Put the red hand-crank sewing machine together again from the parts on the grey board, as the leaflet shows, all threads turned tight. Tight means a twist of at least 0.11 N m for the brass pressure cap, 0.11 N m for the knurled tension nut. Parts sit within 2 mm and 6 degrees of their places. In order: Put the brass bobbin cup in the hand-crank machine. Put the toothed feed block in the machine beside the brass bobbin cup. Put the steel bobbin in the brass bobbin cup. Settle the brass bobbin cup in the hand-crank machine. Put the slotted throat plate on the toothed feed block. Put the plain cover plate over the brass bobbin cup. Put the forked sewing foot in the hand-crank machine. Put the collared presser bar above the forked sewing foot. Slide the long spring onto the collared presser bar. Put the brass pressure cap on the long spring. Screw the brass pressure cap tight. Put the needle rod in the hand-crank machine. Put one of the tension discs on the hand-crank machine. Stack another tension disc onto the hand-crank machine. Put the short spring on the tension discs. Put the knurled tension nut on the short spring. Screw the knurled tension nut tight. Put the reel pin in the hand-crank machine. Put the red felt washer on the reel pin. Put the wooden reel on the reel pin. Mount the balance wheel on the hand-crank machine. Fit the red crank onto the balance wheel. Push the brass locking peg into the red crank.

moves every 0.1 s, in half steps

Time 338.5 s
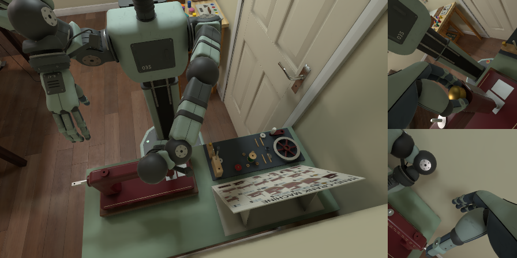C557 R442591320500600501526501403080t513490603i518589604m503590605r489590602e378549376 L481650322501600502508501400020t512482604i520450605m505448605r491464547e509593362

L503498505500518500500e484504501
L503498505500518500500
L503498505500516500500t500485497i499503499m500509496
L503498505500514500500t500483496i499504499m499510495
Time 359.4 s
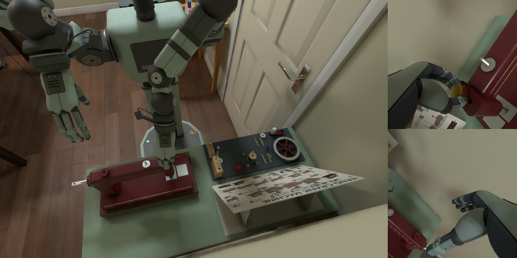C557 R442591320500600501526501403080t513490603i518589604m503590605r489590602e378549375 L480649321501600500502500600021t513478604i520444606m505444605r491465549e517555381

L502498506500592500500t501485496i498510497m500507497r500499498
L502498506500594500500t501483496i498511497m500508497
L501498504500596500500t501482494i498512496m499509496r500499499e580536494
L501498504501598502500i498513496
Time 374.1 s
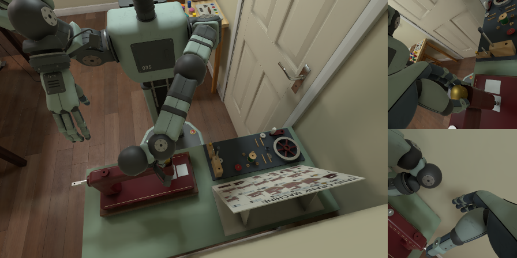C557 R442591320500600501526501403080t513490603i518589604m503590605r489590602e378549376 L481649321500600499460499408025t513483605i520446606m506445606r491466550e500592363

Lt500507500i500487499m500488499r500500503
Lt499505500i500488499m500490499r500500504
Lt499501500i500493500m500494500r500500504
Lt500498500i500499500m500499500r500500503
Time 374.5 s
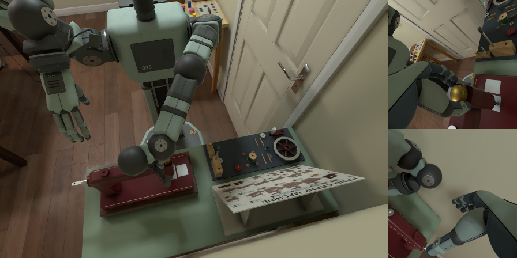C557 R442591320500600501526501403080t513490603i518589604m503590605r489590602e378549376 L481649321500600499460499408042t513489605i520434605m506435605r491466553e500592363

hold
Lt500498500
Lr500500501
L501498504500492500500
L498500501500480500500
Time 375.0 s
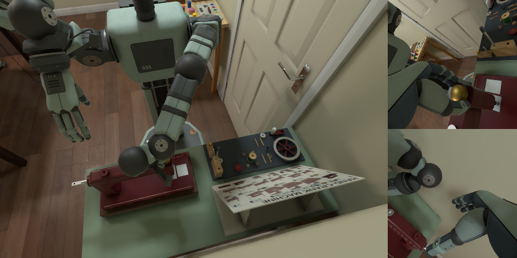C557 R442591321500600500526501403080t513490603i518589604m503590605r489590602e378549376 L481649321500600499464499407039t513486605i520435605m506435605r491466555e500592363

L500500500500470500500e505506497
L501500502500468500500
L502498503500476500500
L501498504500488500500
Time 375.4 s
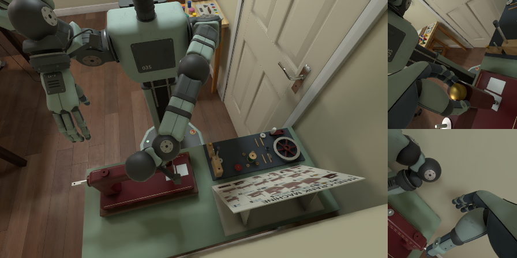C557 R442591320500600501526501403080t513490603i518589604m503590605r489590602e378549376 L480649321500600499483499401038t513486605i520435605m506435605r491466556e502592363

L501498504
hold
hold
Lt500496500i500503500m500504500
Lt500495500i500505500m500505500
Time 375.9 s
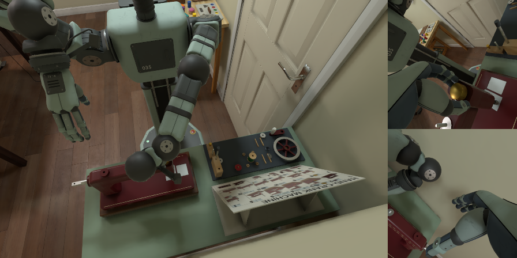C557 R442591320500600501526501403080t513490603i518589604m503590605r489590602e378549376 L480649321500600499484499401037t513486605i520436605m506435605r491466556e503592363

Lt500495500m500505500
Lt500495500i500505500m500505500
Lt500495500i500505500m500505500
Lt500495500i500505500m500506500
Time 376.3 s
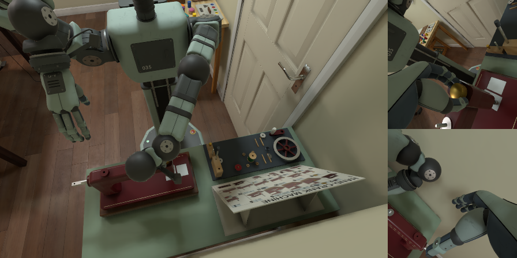C557 R442591320500600500526501403080t513490603i518589604m503590605r489590602e378549376 L480649321500600499484499401025t513480605i520442605m506442606r491466556e503592363

Lt500495500i500505500m500501500
Lt500496499i499501500m500502499
Lt500489497i499504499m499505498r500500498
Lt501483495i499507498m499509497
Lt501487496i499506498m500507497r500500497
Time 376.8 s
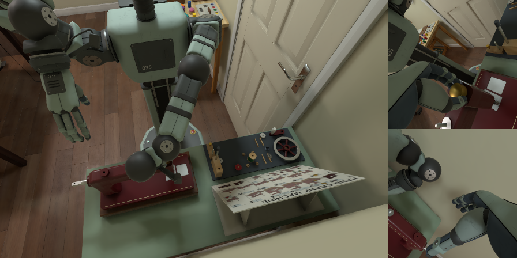C557 R442591320500600501526501403080t513490603i518589604m503590605r489590602e378549376 L480649321500600499484499401021t513477605i520444605m505443605r491466553e503592363

Lt501486496i499507498m500508497
Lr500500498
Lr500500498
hold
Lt501485496i499507498r500500498
Lr500500498
L503498505i499508498r500499498
Lm500508497r500499498
Lt501484495
hold
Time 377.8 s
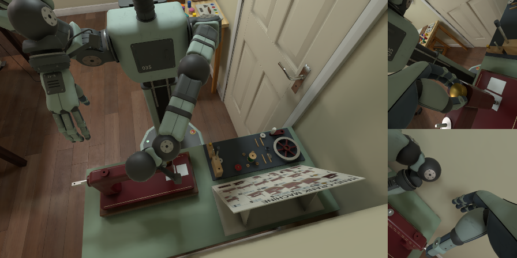C557 R442591320500600501526501403080t513490603i518589604m503590605r489590602e378549376 L480649321500600499484499401021t513477605i520444605m505444605r491465548e503592363

Lr500499499
hold
L502496506500506500500
L502496506500512500500
L503498505500516500500t501483495r500499499
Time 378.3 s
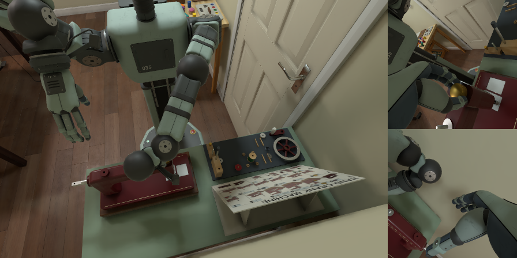C557 R442591320500600501526501403080t513490603i518589604m503590605r489590602e378549376 L480649321500600500478500402021t513477605i520445605m505444605r491464547e502592363

L502498506500514500500
L502498506500508500500
Lt501482494i499508497m500509497
Lt500481494i499509497
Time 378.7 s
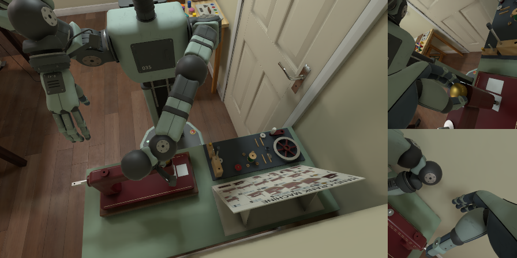C557 R442591320500600501526501403080t513490603i518589604m503590605r489590602e378549376 L480649321500600500473500404020t513477605i520445605m505444605r491463546e501593363

hold
Lt500485496i499506499m500507498
Lt500495499i499502500m500502499
Lt501500500i500499500m500499500
Lt500501500
L503498505i500499500m500499500
Lt500501500i500499500m500499500
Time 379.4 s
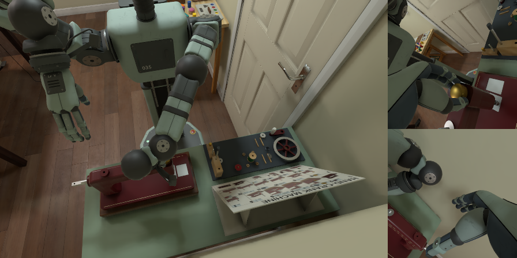C557 R442591321500600500526501403080t513490603i518589604m503590605r489590602e378549376 L480649321500600500473500404025t513480605i521443605m505442605r491463546e501593363

Lt500502500i500497500m500497500
Lt500506500i500493500m500494500r500501502
Lt500507499m500494500r500502505
Lt500505500r500502506
Lt500502500i499498500r500502506
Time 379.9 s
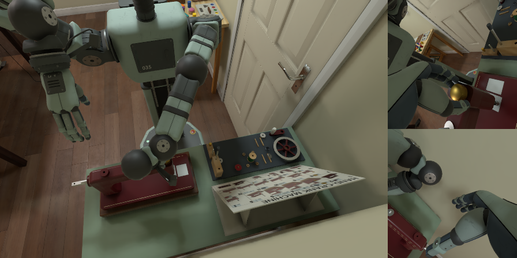C557 R442591321500600500526501403080t513490603i518589604m503590605r489590602e378549376 L480649321500600500473500404037t513486604i521437605m505436606r491465551e501593363

Lr500501504
Lr500500503
L503498505497502499500
L503498505497498499500
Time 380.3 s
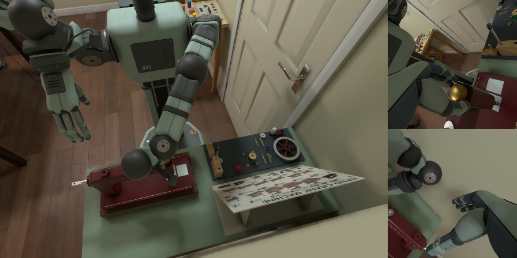C557 R442591320500600501526501403080t513490603i518589604m503590605r489590602e378549376 L481649321501600499472499404038t513487605i520436605m505436606r491466555e501592363

L501498504498486501500
L501498504500474500500
L503498505500468500500
L502498503500470500500
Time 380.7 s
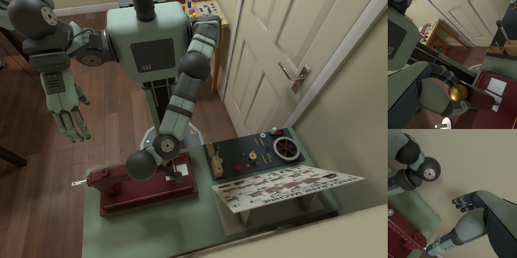C557 R442591320500600500526501403080t513490603i518589604m503590605r489590602e378549376 L480649321501600499489499401038t513487605i520436605m505436606r491466555e504591363

L502498503500482500500
hold
hold
L502498503498500501500
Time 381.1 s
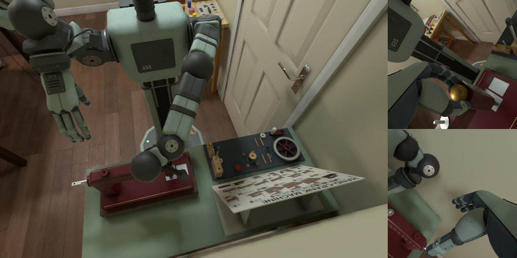C557 R442591320500600501526501403080t513490603i518589604m503590605r489590602e378549376 L481649321501600499497499400038t513487605i520436605m505436606r491466555e505590363

hold
hold
Lt500497500i500501500m500502500
Lt500494500i500505500m500506500
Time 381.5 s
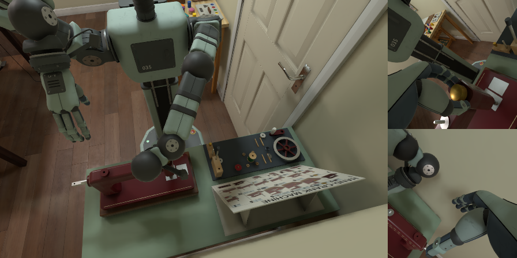C557 R442591320500600500526501403080t513490603i518589604m503590605r489590602e378549376 L481649321501600498497498400036t513486605i520436605m505437606r491466555e505590363

hold
Lt500494500i500505500m500506500
Lt500495500i500505500m500506500
Lt500495500i500505500m500506500
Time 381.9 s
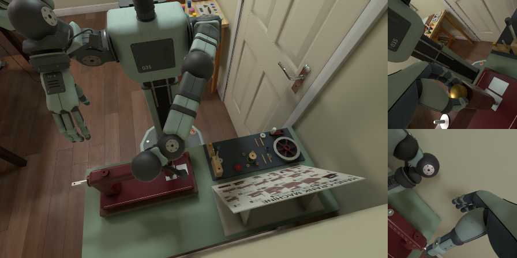C557 R442591320500600501526501403080t513490603i518589604m503590605r489590602e378549376 L481649321501600498497498400024t513480605i520443605m505443606r491466555e505590363

Lt500500499i500505500m500501499
Lt500498499i500501500m500502499
Lt500490498i500502499m500505498
Lt501483496i499505498m499509497r500500497
Lt502479494i499508497m499511496
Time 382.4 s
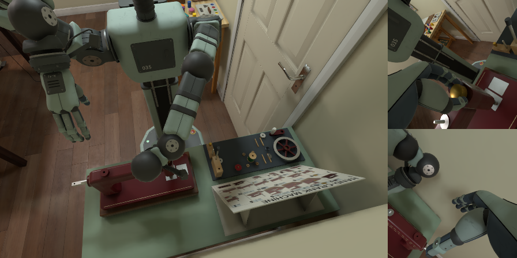C557 R442591320500600501526501403080t513490603i518589604m503590605r489590602e378549376 L481649321501600498497498400021t513478605i520445605m505444606r491466554e505590363

hold
Lt501481494r500500498
Lt500487496i499504499m500508497r500500498
Lr500500498
L501498504500502500500r500500498
L501498504500514500500r500499498
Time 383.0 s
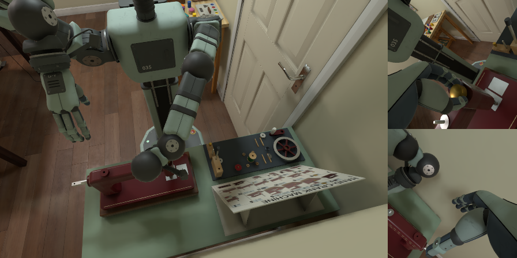C557 R442591320500600501526501403080t513490603i518589604m503590605r489590602e378549376 L481649321501600499496499400021t513478604i520445605m505444605r491466550e505590363

L501498504500526500500
L501498504500532500500r500499498
L502498503500530500500
L503498505500518500500
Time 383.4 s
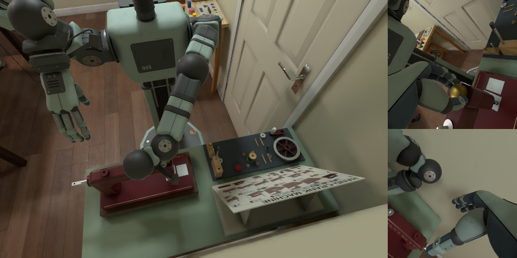C557 R442591320500600501526501403080t513490603i518589604m503590605r489590602e378549376 L480649321500600499475499403021t514478604i519444605m505444605r491465548e501592363

Lt499486496i500506498r500499499
hold
hold
Lt499493499i499502500m500504499
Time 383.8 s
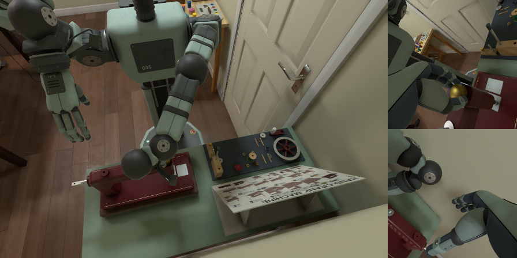C557 R442591320500600501526501403080t513490603i518589604m503590605r489590602e378549376 L481649321500600499473499404022t514479605i520445605m505444606r491464547e501592363

Lt501500500i499499500m500501500r500501500
Lt500501500m500499500
Li500499500
Lt500500499i500499500m500499500
Lt500501500i500498500m500498500
Lt500504500i500495501m500494500r500500501
Lt499507500i500493500m500491499r500501504
Lt499505500i500494500m500494499
